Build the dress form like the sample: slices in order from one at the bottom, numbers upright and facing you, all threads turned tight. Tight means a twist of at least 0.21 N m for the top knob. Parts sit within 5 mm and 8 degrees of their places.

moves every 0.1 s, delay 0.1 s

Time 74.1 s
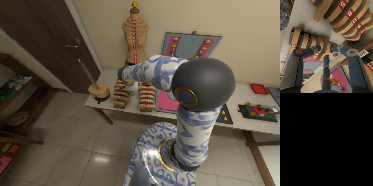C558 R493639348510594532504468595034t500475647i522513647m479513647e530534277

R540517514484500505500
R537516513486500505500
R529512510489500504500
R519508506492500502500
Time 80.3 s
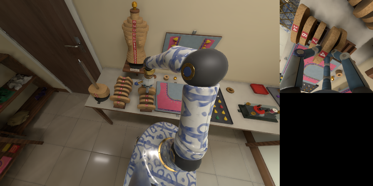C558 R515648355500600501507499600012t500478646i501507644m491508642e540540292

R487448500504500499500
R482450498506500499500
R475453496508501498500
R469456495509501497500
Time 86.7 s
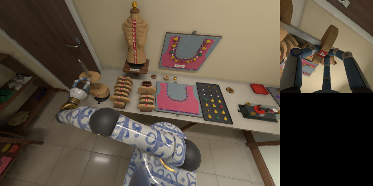C558 R412622351515500599500400500021t500471646i506510645m488510643e471581271

R501545500
R500538500
R500527500
R500517500
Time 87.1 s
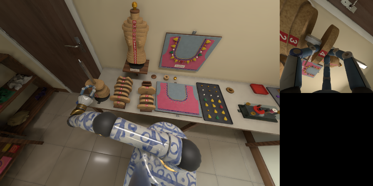C558 R413642351516500599500400500022t500471646i507510645m487510643e468595273

R500508499
hold
hold
hold
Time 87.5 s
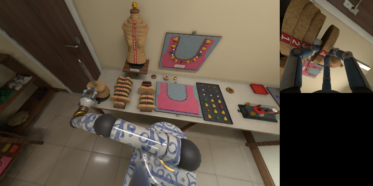C558 R413646351515500599500400500021t500473646i507510645m487510643e467599272

R499500494
R498501486t500498501
R498502482
R499502482t500501500
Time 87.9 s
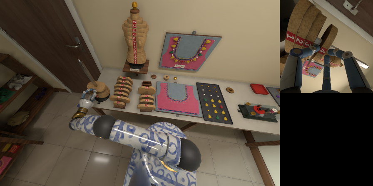C558 R412647347515500599500400500022t500471646i507510645m487510643e466599271

R504497486499499499500t500501500
R513489491496498499500t500501500i507502501m497501502
R524480494493497500500t500502500i513504501m495502503
R533473494490497500500t500503500i513503501m494502503
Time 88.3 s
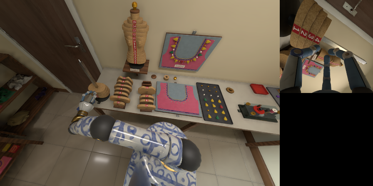C558 R415644342512504599499400504024t500472646i509510645m486510643e467592269

R539468493487496499500t500503500i509502501m495502502
R542466492485496499500m496501501e545431506
R544466492484496500500
R544468493484497500500
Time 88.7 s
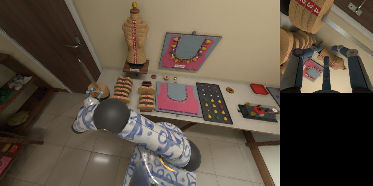C558 R434630338504526597497403526032t500475646i520513646m480512646e488555270

R544469492483498500500i501500500
R542472492482499501500
R539476494481499501500
R535481495481500501500
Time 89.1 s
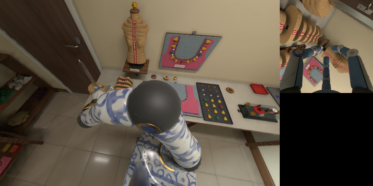C558 R452619334500549587497413549033t500475646i521513646m479512646e514536266

R530486496481501501500
R526491498481501502500
R522496501481502502500
R518500504481502502500
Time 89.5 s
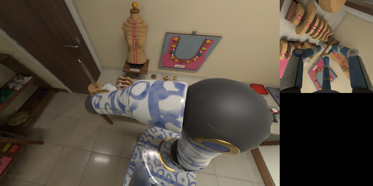C558 R463615332499569572499428569033t500475646i521513646m479512646e527531261

R513506507481502502500
R510512510482503502500
R505517513482503501500
R501522516482503501500
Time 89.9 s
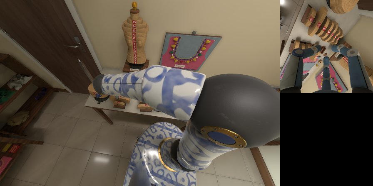C558 R469621336499588547504453588033t500475646i521513646m479512646e530531265

R498527519482503502500
R495532521482503501500
R492537524482503501500
R489541525483504501500
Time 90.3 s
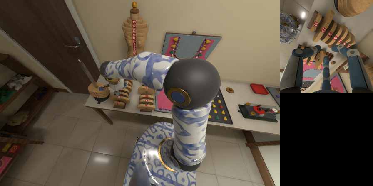C558 R467633343500597525508475597033t500475646i521513646m479512646e525536278

R488541523486504500500
R487539520488504500500
R490530515491503500500
R494519510495502500500
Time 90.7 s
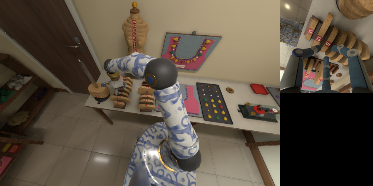C558 R462650351500600503514497599033t500475646i521513646m479512646e517551298

R497509504
hold
hold
R500499500
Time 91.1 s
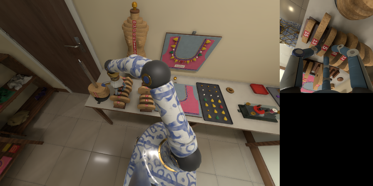C558 R461654353501600500515500599033t500475646i521513646m479512646e514557303

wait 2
R500501500
R500503500
R500504500
R500505500499500500500
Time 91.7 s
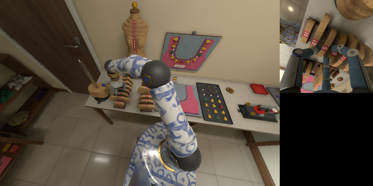C558 R460654353500600501515499599033t500475646i521513646m479512646e514557303

R500505500
R500505500
R501505500
R501505501
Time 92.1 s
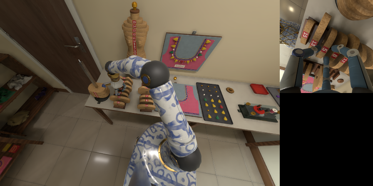C558 R460657353500600500515500599033t500475646i521513646m479512646e514558304

R500504501
R500504501
R500504500
R500505499
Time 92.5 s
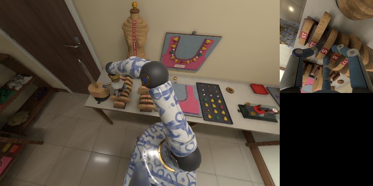C558 R460659354500600500515500599033t500475646i521513646m479512646e513559305

R500505498
R500505499
hold
R500502500m500501501
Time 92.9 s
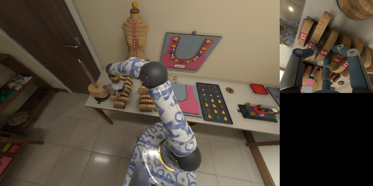C558 R460661353500600500515500599033t500475646i521513646m479512646e513560305

hold
hold
hold
R501501500t500504500i497498500m505497499
hold
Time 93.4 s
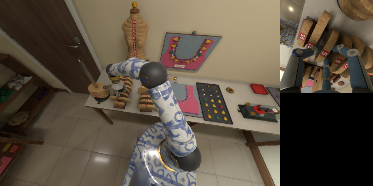C558 R460661353500600500515500599033t500475646i521513646m479513647e513560305

R500501500t500504500i497498500
R500501500t500499500i496497500m499500500
hold
Ri496497500
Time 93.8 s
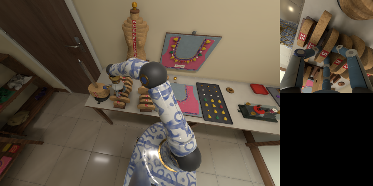C558 R460662353500600500515500599027t500478647i518511647m482511646e513560305

Ri496497500
R500500499i495497500
Ri495496499
Ri495496499
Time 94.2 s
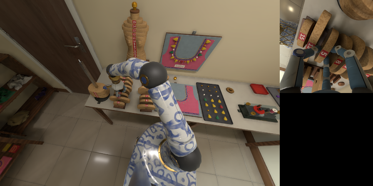C558 R460662353500600500515500599027t500476647i515510647m481511647e513560305

Ri495495499
Ri495495499
Ri495495499
Ri494495499
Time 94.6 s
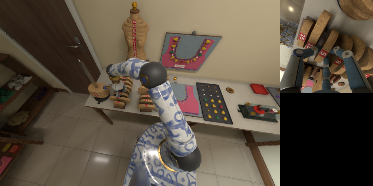C558 R460662353500600500515500599025t500475647i512508648m481511647e513560305

Rt500501500i494495499
Ri494494499
R500499500t500506497i492493494m507496497
Rt500517493i481486485m519489490
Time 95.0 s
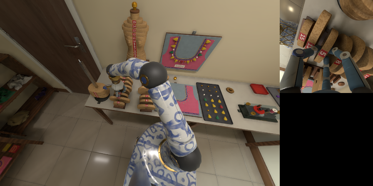C558 R460662353500600500515500599023t500475647i508507649m481511647e513560305

Rt500526487i472481474m528484481
Rt500526487i475480475m524486483
Rt500527486i477480477
hold
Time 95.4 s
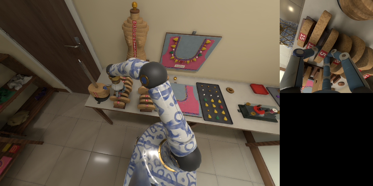C558 R460662353500600500515500599012t500477646i501507644m491507642e513560305

R500497500
R500491500
R500483501
R500473501501501500500
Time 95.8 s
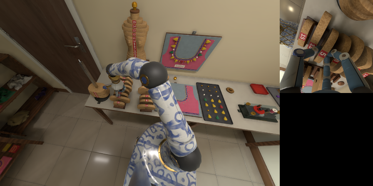C558 R460660353500600500515500599012t500477646i501507645m491507642e513559305

R498464501502501500500
R495456499504500499500i479479478
R491451498507500499500
R487449498510500498500
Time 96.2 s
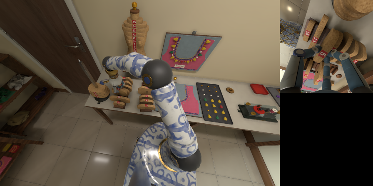C558 R459645354501600503516497599012t500477646i501507644m491507642e514554300

R485449498512500498500
R483451499514500498500
R482452500515500497500
R481454503516500497500
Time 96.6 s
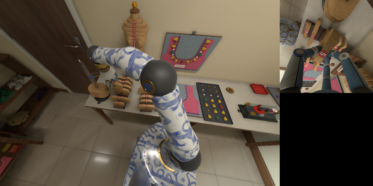C558 R453623353503598521515479596012t500477646i501507644m491507642e513547290

R480458507518500497500
R480462510519501498500i480478479
R480466511519501498500
R481471511518500497500
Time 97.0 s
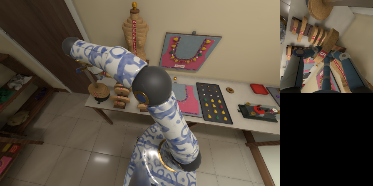C558 R445604357507589545515454588012t500477646i501507644m491507642e507546283

R483475512518500497500
R483477511519500498500
R482479509519500498500
R483481506518501497500
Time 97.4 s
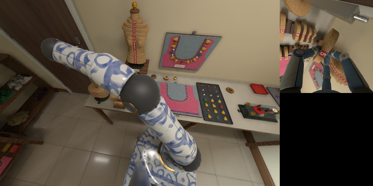C558 R437592363511573567513432572012t500477646i501507644m491507642e500548279

R483482504518501497500
R483482499519500497500
R483482495519499497500
R483485490518499497500i481477479
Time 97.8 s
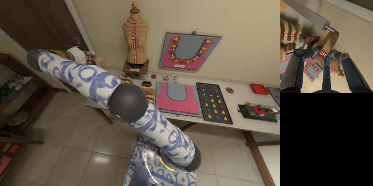C558 R429582365514549586510413548012t500477646i501507644m491507642e492553273

R483488486518500497500
R482492483518500496500
R480496481518499496500
R480501480517499497500
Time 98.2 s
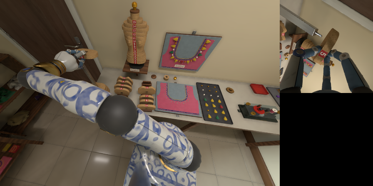C558 R422577360516527595506404526012t500477646i501507644m491507642e487556268

R481504481516500497500
R486506486512500497500
R490506491508499498500
R496503496i482476480
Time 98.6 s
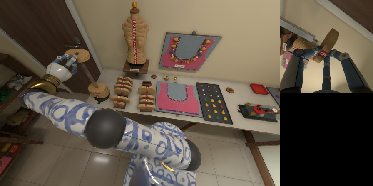C558 R414578352516504599501400504012t500477646i501507644m491507642e480562262

hold
hold
hold
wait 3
R500506501499500498500
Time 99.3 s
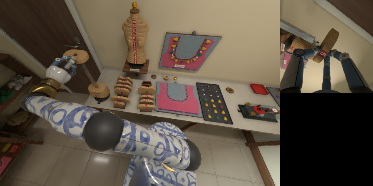C558 R413578351515500599500400501012t500477646i501507645m491507642e478564261

R499512501497501497500
R499514501497501498500
R500514501498500499500t499527485i483475480
R501515500
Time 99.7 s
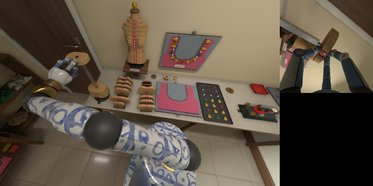C558 R413583352516503599497400504012t500477646i501507645m491507642e477565262

R500515500
R500513500
R501511500
hold
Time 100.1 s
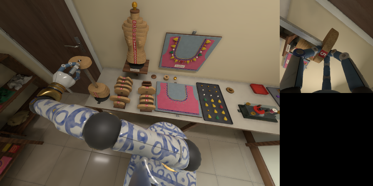C558 R412589352516504599497400504011t500477646i501507645m491507642e476567262

R500501500
hold
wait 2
R500500500t500514493i489488491m511493493
R500501500t500501500i499500500m501500500
